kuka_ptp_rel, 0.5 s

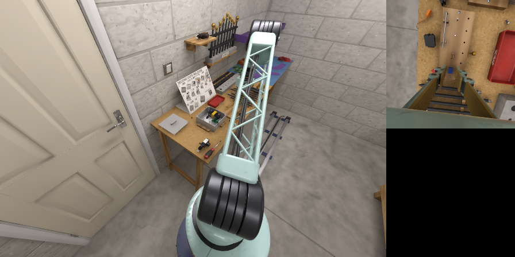R joints 70 65 65 0 49 21, 376 -934 875, 0 0 -100, 100 0 0, 31. Torso joints 223. Base. Head -51 47. Camera 31 149 1652, 43 -53 -73, -77 -63 0

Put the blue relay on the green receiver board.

PTP_REL {A1 -0.04, A2 0.16, A3 -0.25, A4 -0.01, A5 0.34, A6 0.02}
GRIP(1.0)
